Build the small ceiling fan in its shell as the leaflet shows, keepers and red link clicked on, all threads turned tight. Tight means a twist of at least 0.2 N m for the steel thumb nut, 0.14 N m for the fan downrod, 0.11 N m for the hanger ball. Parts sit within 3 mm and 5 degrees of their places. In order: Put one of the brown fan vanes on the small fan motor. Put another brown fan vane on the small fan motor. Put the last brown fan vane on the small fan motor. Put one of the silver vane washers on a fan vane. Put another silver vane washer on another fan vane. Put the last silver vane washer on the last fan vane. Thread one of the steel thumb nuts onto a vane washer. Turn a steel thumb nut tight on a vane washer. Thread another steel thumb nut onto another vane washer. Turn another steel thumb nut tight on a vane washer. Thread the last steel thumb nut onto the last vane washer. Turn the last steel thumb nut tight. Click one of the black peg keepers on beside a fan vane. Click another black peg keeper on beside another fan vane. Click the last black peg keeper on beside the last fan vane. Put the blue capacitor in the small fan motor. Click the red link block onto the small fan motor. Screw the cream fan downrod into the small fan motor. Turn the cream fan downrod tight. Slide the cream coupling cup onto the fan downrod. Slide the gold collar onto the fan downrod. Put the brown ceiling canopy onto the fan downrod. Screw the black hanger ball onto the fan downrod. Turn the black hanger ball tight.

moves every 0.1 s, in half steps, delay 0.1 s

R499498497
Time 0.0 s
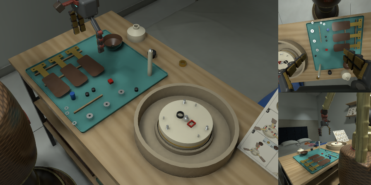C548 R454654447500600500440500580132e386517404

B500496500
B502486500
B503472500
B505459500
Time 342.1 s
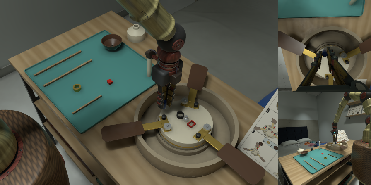C548 R521689406498600501573501568018e456541374

R564506478499498497500
R528520491
R507518499
R500504500
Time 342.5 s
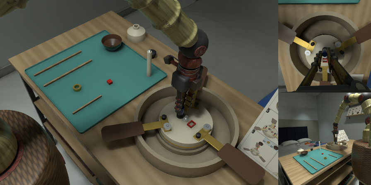C548 R533691402499600500572501569018e464546372

hold
hold
hold
hold
R497498501
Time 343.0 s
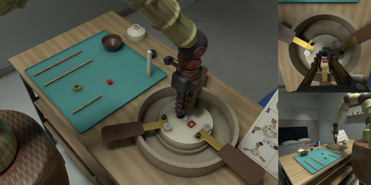C548 R533691402500600500572500569018e465547372

hold
hold
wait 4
R498502499
R500506500
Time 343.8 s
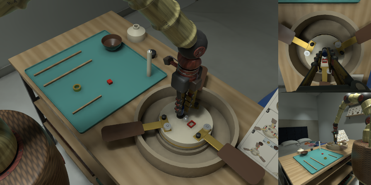C548 R533691402499600500572500569018e465547372

R501508498
R501506498
R498506499
R498508499
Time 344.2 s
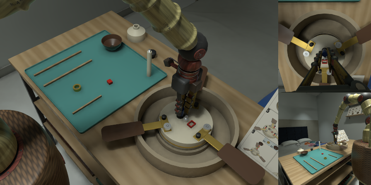C548 R533693402499600500572500569018e466548373

R498508499
R498506499
hold
hold
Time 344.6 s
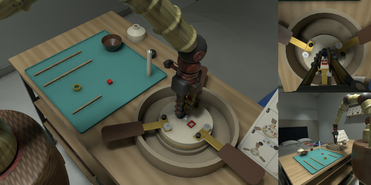C548 R533695402499600500572500569018e466549373

R498502499500500500510
hold
hold
hold
hold
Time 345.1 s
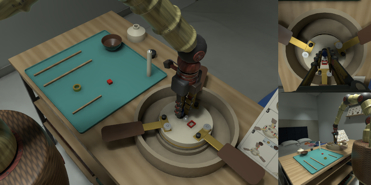C548 R533696402500600500572500569021e466549373

hold
hold
hold
hold
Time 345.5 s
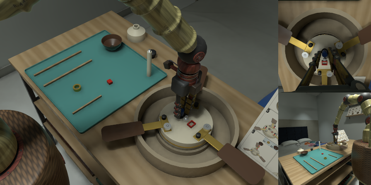C548 R533696402500600500572500569028e467549373

hold
R498474499
R495452502501496498500
R478442514501474498500
R455456533500448500500
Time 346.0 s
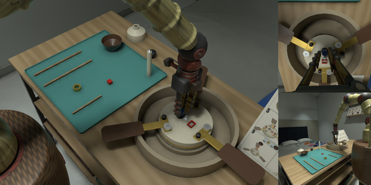C548 R533692402500600500572500570028e464546372

R436482551498424499500
R425508561498408499500
R420522563499402502500
R421520561499400502500
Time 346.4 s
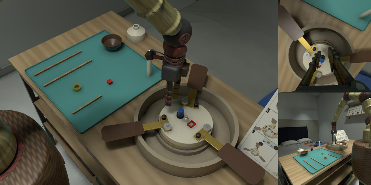C548 R521687411501600500530500595028e457542376

R422518562502400501500
R419520560502400501500
R421520561502402501500
R421518561500402500500
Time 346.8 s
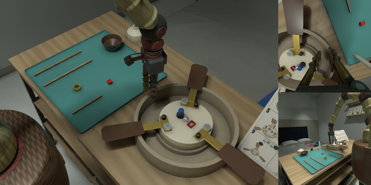C548 R505692424500600500459500591028e450542384

R422518562500402500500
R421520561502400501500
R421520559501400503500
R423520560501402503500
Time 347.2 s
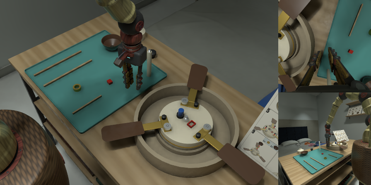C548 R489697438501600499410501543028e444543393

R423518560502402501500
R424518558502404501500
R432516551502414501500
R444516543502428501500
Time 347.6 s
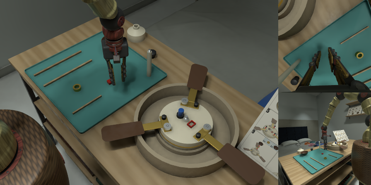C548 R473702451500600499403500474028e437546401

R467520525502456501500
R486524507502482501500
R499516497
hold
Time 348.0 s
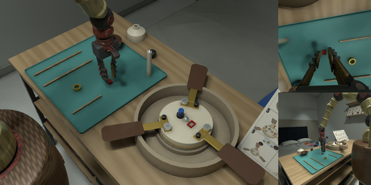C548 R465706457500600499418500442028e434550407

hold
hold
hold
hold
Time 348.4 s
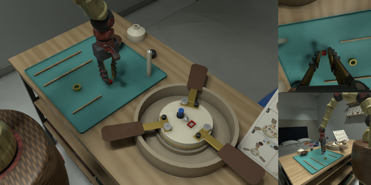C548 R465707457500600500418500442028e434550407

hold
R502496496
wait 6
R501512498
R503528497500502500500
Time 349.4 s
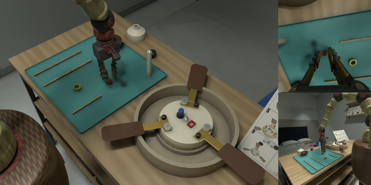C548 R465707457500600500418500443028e434550407

R502534496
R501526498
R499512497
hold
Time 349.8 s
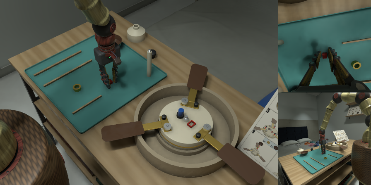C548 R466714457500600500418500443028e436554410

hold
R501496498500500500472
hold
hold
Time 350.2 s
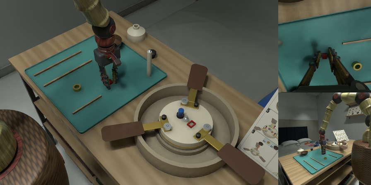C548 R466714457500600500418500443028e436555410

hold
hold
hold
hold
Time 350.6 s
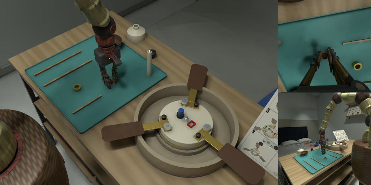C548 R466714457500600500418500443019e436555410

hold
hold
hold
R502474496
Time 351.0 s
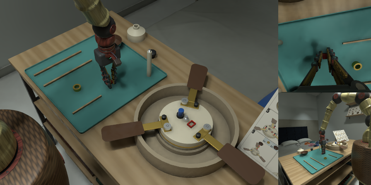C548 R466714457500600500418500443017e436555410

R506448492497498497500
R526424476485498489500
R547420453469496480500
R570436439458496471500
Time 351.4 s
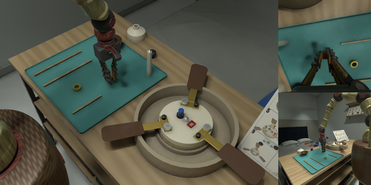C548 R468706455503600496418500442017e434549406

R585458430451494463500
R592474425446494459500
R594476426447494457500
R592474425449494458500
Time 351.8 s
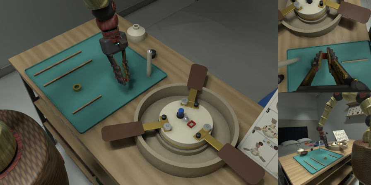C548 R484696442525591466421499439017e433550409

R590472424449492458500
R590472424449492456500
R590474426450492454500
R587476427452492455500
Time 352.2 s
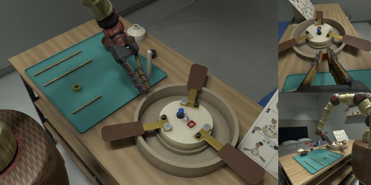C548 R503691427549563440423499436017e437561415

R580484433455494458500
R560508448466494468500
R538534462477496479500
R518542479488496488500
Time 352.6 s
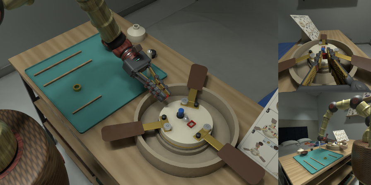C548 R519689414564528429426500433017e446577420

R506536492
R501522498
R499512497500500500500
R500506496
